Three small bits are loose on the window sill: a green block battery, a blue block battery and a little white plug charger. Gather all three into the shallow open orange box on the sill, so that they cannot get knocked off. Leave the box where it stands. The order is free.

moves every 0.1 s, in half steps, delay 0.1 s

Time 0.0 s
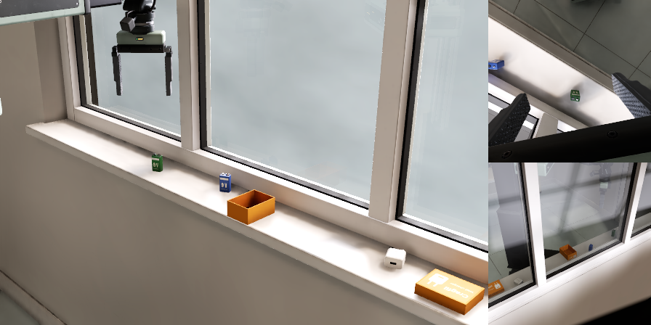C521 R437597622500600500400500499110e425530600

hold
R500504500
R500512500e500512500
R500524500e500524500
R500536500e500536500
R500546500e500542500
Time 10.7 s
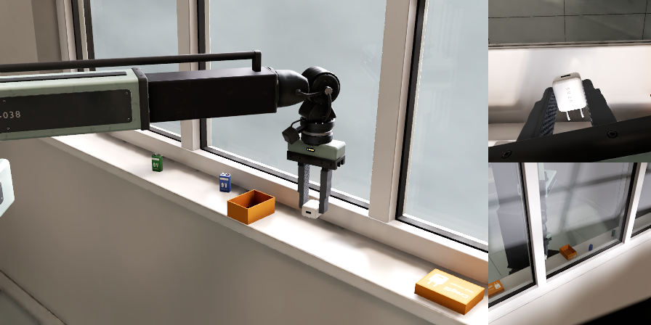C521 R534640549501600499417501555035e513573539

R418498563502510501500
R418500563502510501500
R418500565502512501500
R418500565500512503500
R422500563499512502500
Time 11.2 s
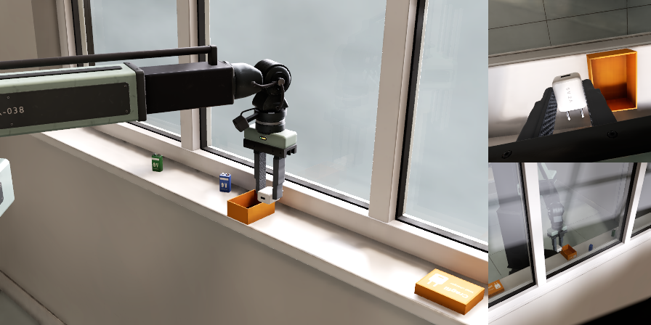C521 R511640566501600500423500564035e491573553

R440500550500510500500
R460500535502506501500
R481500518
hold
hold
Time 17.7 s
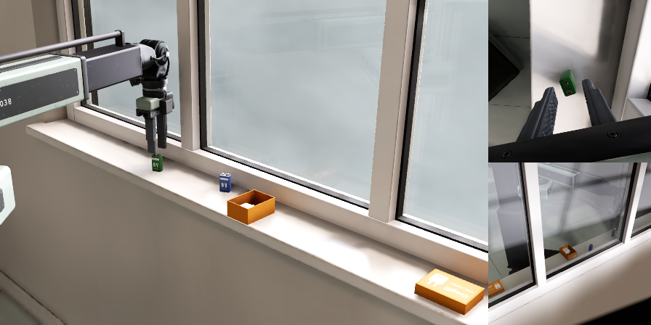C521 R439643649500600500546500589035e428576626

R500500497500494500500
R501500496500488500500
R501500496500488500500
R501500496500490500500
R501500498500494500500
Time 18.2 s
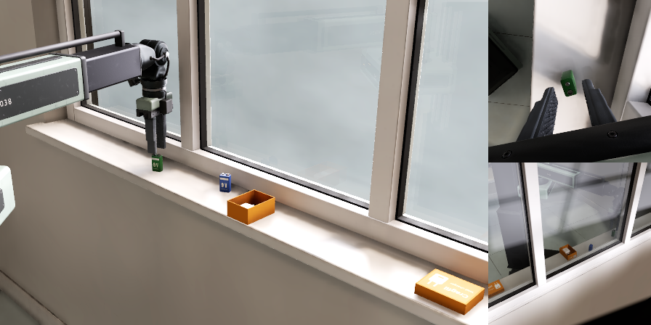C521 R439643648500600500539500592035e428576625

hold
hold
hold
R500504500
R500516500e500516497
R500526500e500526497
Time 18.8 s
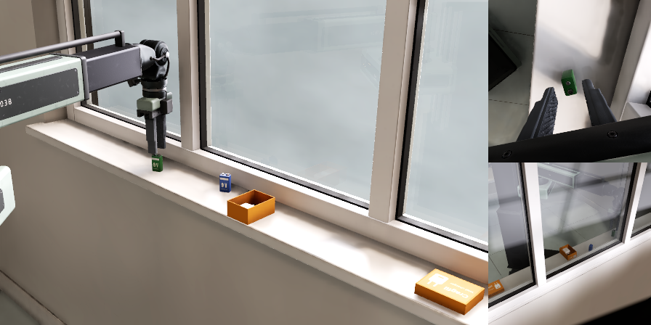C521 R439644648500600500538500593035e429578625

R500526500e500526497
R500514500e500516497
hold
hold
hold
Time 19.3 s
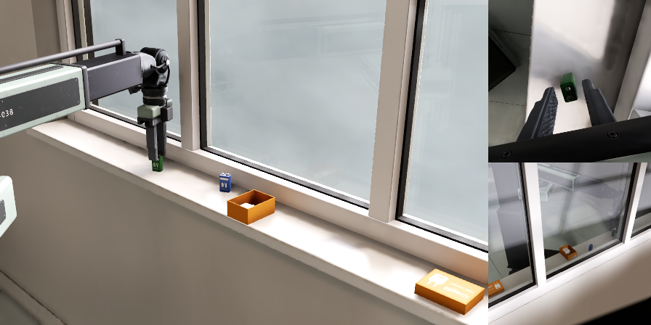C521 R439648648500600500538500593035e429581625

hold
R500500500500500500476
hold
hold
hold
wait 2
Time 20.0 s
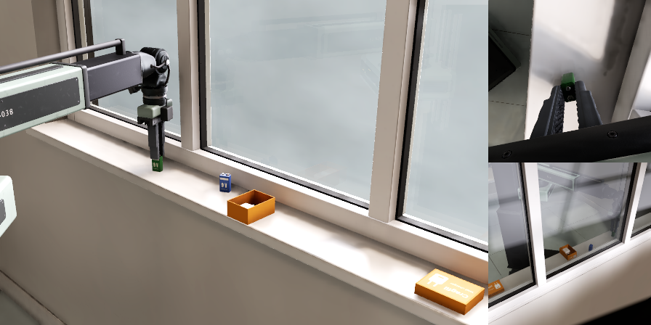C521 R439648648500600500538500593017e429581625

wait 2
R500498500
R500486500e500486497
R498468499e500470497
R498454499e500458497
R500448500e500456500
R500448500e500456500
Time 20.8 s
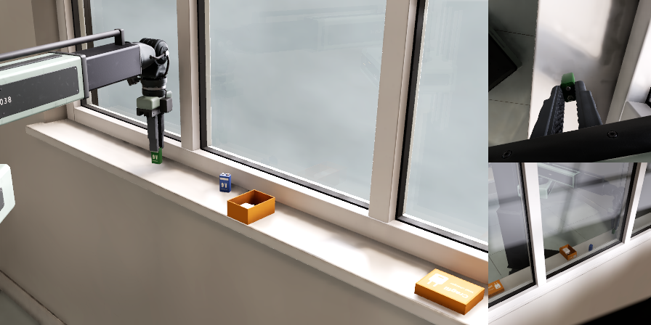C521 R439641648500600500538500593017e428576625

R500454500e501456498
R500468500e501470498
hold
hold
R520502480500502500500
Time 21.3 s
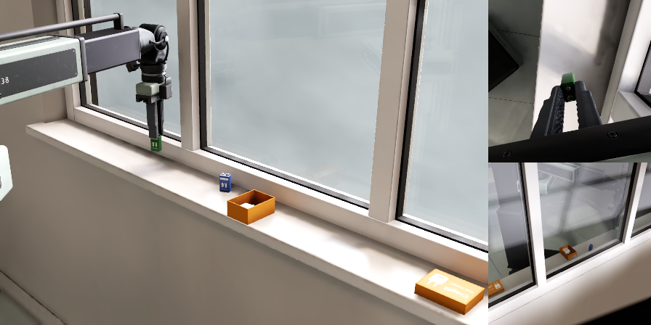C521 R439634648500600500538500593017e429566625

R544500461500506500500
R562500444500510500500
R571500436500512500500
R576500433500512500500
R576500433498512499500
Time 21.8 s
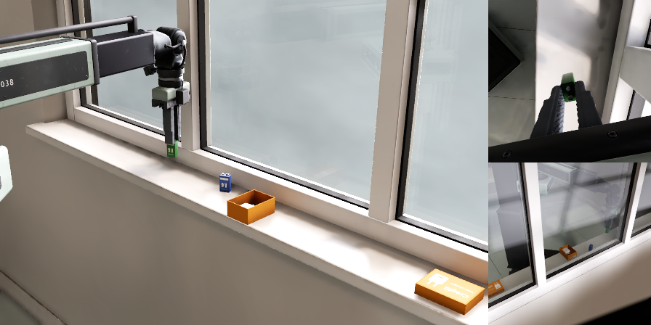C521 R454634635499600500545500589017e439567615

R576500433498512499500
R576500433498512499500
R574500431500512500500
R573500433500512500500
R575500434498512499500
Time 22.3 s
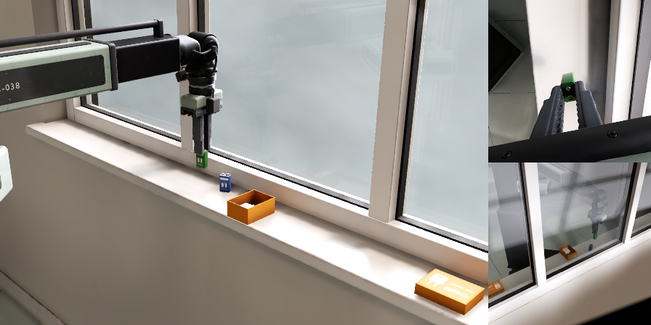C521 R477634614499600501556500583017e461567595

R576500433498512499500
R576500433500512497500
R576500433500512497500
R574500431498512499500
R572500434498512499500
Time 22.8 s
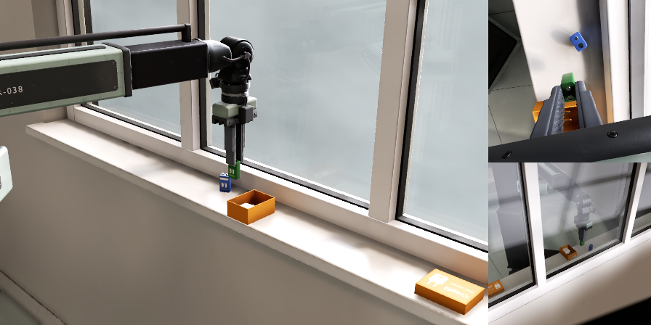C521 R496634597500600500564500576017e475567583

R558500449500510500500
R539500467500506500500
R518500484498504499500
R505500494
hold
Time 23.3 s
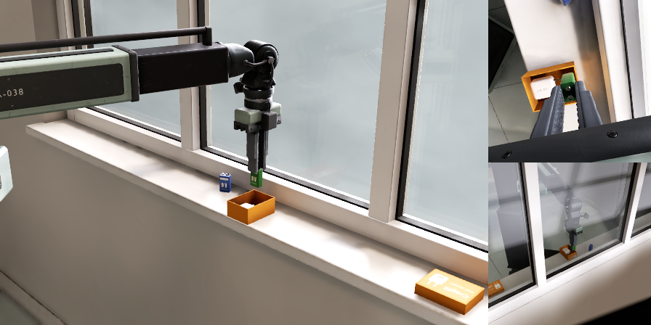C521 R507634587500600500570500572017e487567573

hold
R499502502
R499510502e500510500
R500526500e500526500
R500540500e500538500
R500550500e500544500
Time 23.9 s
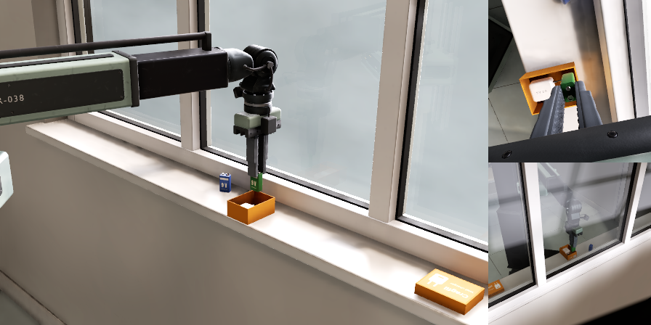C521 R507639587500600500570500572017e487572573

R500550500e500544500
R500542500e500544500
R500530500e500530500
hold
hold
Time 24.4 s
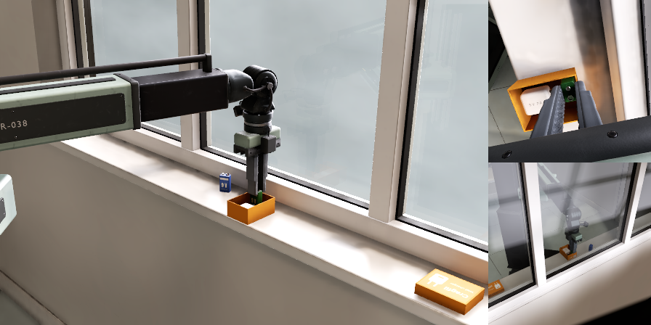C521 R507648587500600500570500572017e487581573

hold
hold
R500498500500500500510
R500500500500500500507
hold
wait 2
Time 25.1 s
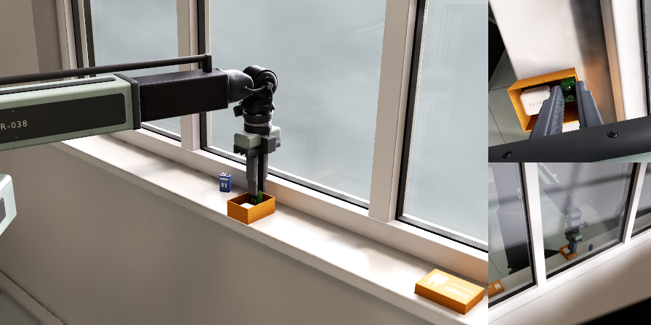C521 R507648587500600500570500572024e487581573

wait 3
R500496500
R500486500e500488500
R500478500e500478500
R500476500e500476500
R500486500
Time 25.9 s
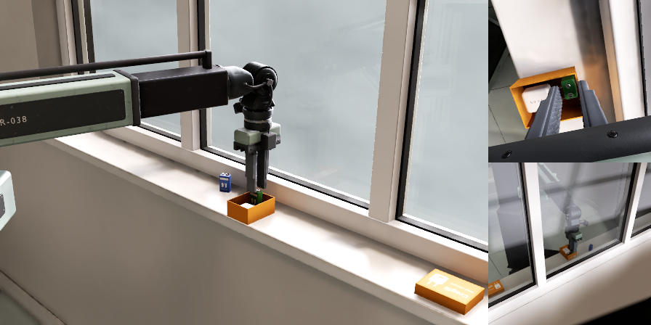C521 R507645587500600500570500572024e487578573

hold
hold
hold
hold
R486500517500490500503
R474500536500478500506
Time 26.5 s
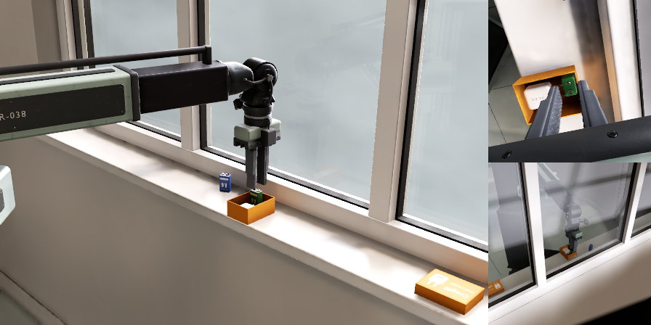C521 R507643587500600500569500573024e486576574

R466500547500470500500
R461500553500466500503
R457500558500466500500
R456500559502464501500
R457500558502464501500
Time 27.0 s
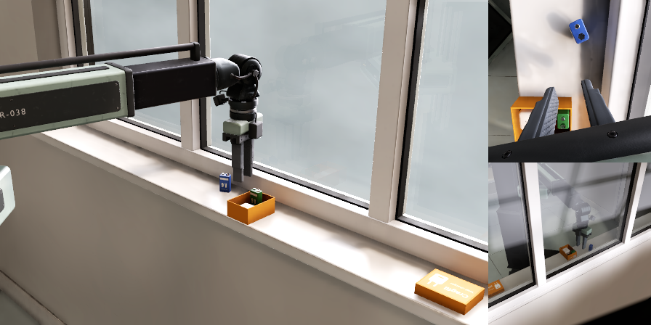C521 R496643602500600499544500590033e476576587

R460500555500466500500
R467500545500472500500
R477500530502482501500
R489500514502492501500
hold
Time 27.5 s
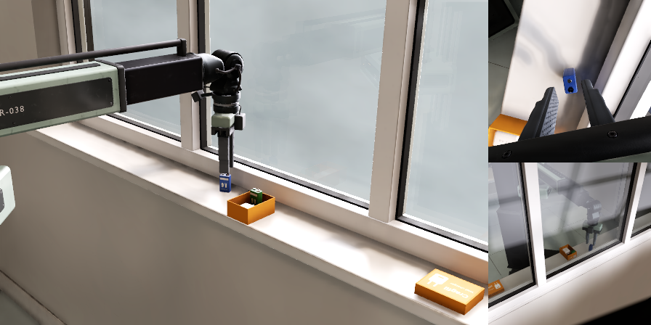C521 R487643613500600500520500598033e470576596

hold
R501500498500500500500
hold
R501500498500506500500
R500500497500514500500
R500500497500514500500
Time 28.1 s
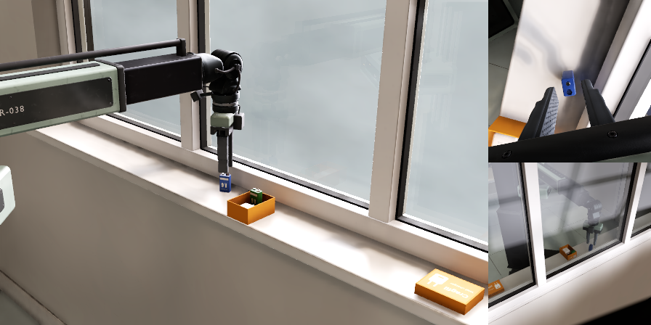C521 R487643613500600500523500597033e470576596

R501500498500512500500
hold
hold
hold
R500504500
R500516500e500516500
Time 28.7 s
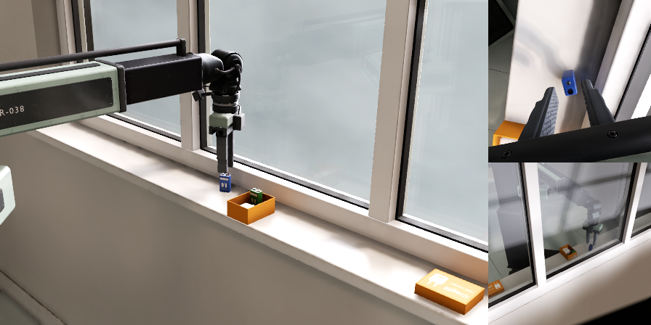C521 R488643613500600500530500595033e470577595

R500526500e500526500
R500526500e500526500
R500516500e500516500
hold
hold
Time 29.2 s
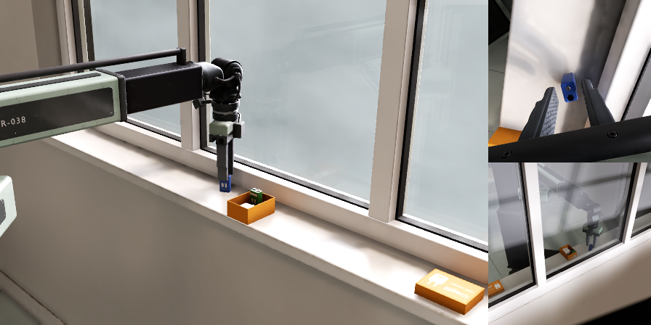C521 R488649613500600500530500595033e470582595

R500498500500500500478
hold
hold
hold
hold
hold
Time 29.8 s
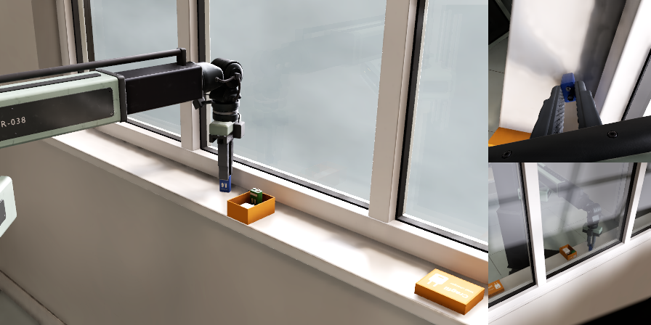C521 R488649613500600500530500595017e470582595

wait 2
R500496500
R500484500e500486500
R500468500e500468500
R500454500e500460500
R500448500e498456499
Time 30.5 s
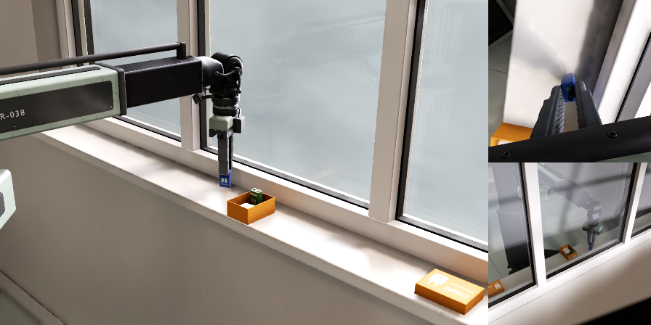C521 R488643613500600500530500595017e470576595

R500450500e498456499
R500456500e498456499
R500470500e498472499
hold
hold
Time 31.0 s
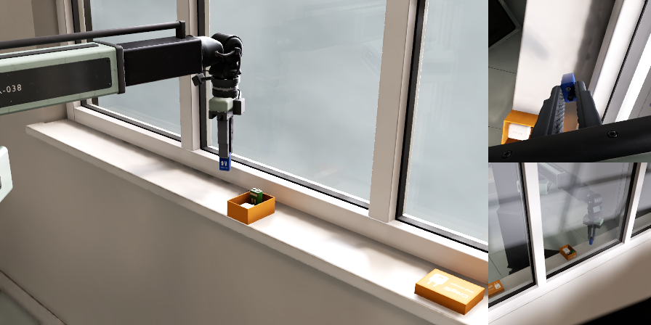C521 R488634613500600500530500595017e470567595

hold
hold
R515500481500508500500
R532500459500518500500
R544500443500524500500
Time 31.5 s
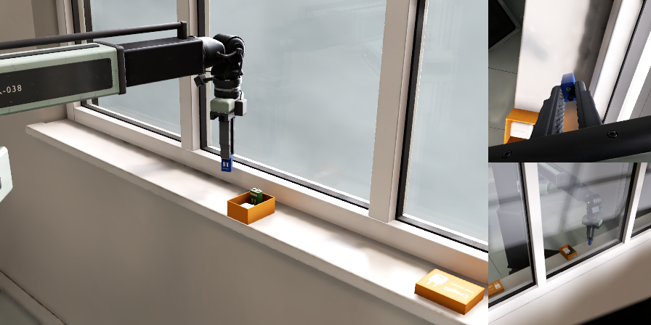C521 R491634609500600500536500593017e473567591

R551500436500528500500
R554500431500528500500
R554500431498528499500
R554500431498530499500
R552500434498528499500
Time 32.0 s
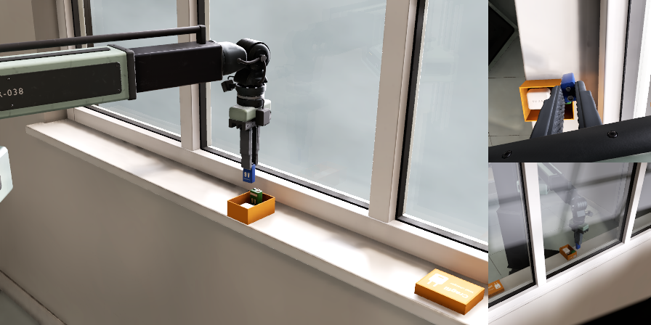C521 R506634590500600500560500580017e486567575

R541500448500522500500
R527500465500516500500
R514500483498508499500
R505500494
hold
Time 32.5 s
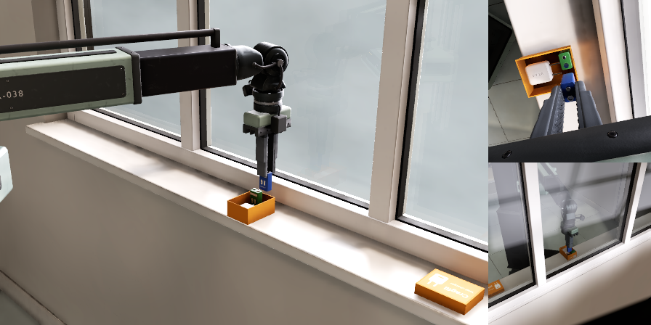C521 R512634582500600500570500572017e491567568

hold
R499502502
R499510502e500512500
R500526500e500526500
R500542500e500538500
R500550500e500544500
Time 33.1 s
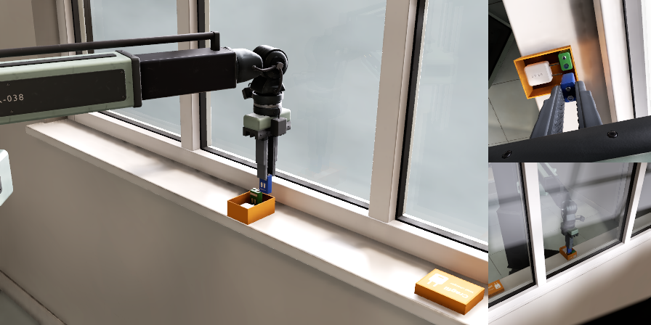C521 R512638582500600500569500572017e491572568

R500550500e500544500
R500544500e500544500
R500530500e500530500
hold
hold
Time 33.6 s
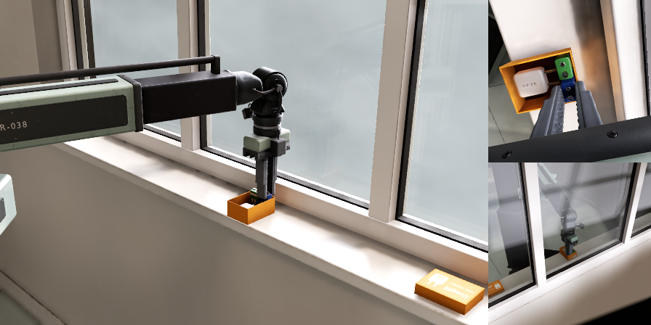C521 R512648582500600500569500572017e491581568

R500498500
hold
hold
R500500500500500500510
R500500500500500500507
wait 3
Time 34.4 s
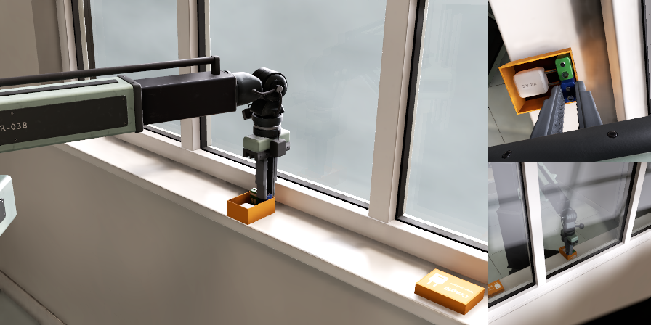C521 R512648582500600500569500572024e491581568

hold
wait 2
R500496500
R500484500e500484500
R500468500e500468500
R500456500e500460500
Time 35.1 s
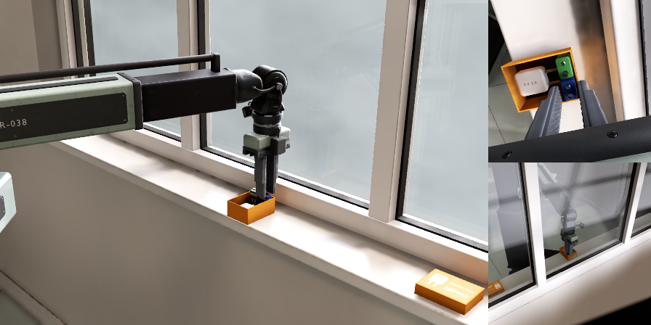C521 R512645582500600500569500572024e491577568

R500454500e500456500
R500462500e500464500
R500480500e500480500
hold
hold
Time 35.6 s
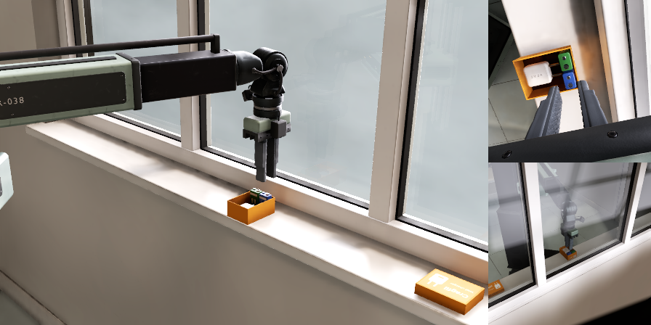C521 R512637582500600500569500572024e491570568

R479500481500500500519
R457500458500500500540
R440498440500500500540
R435500431500500500540
R430500427500500500540
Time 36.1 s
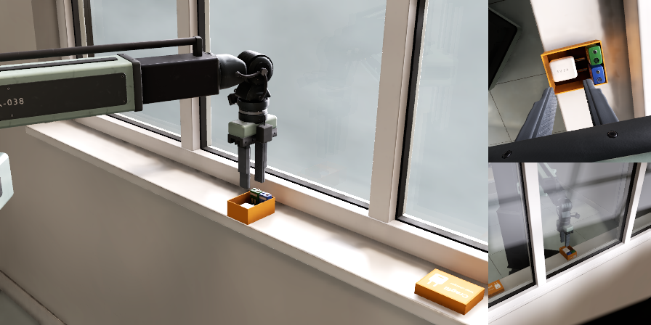C521 R501637570501600500569499572064e479570557

R430500430499500502516
R445500444499500502500
R463500463
R481500482
hold
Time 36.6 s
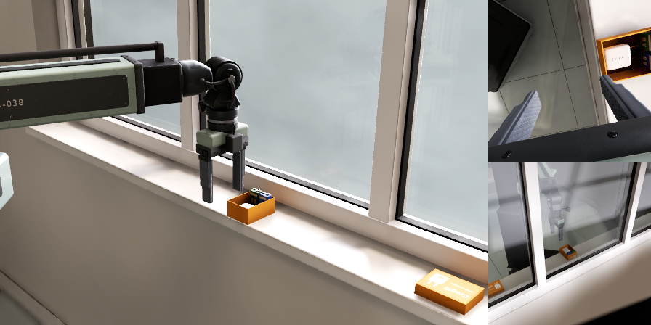C521 R488637557500600500569500572080e465570545

hold
hold
hold
hold
hold
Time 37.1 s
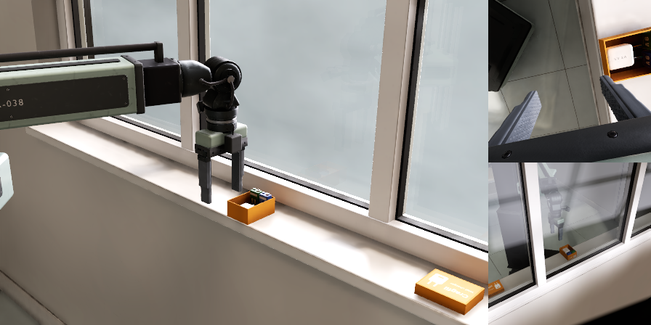C521 R488637557500600500569500572080e466570545

hold
hold
hold
hold
hold
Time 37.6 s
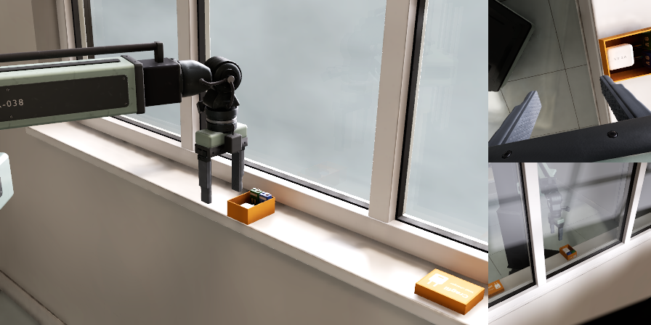C521 R488637557500600500569500572080e466570545

done
